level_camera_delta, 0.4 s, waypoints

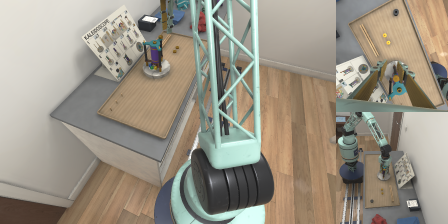R -6 486 951, 0 100 0, 56 0 -83, 40. Base. Camera 718, 0 82 57, 100 0 0

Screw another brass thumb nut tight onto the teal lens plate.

R521533530501434500500 B500500500
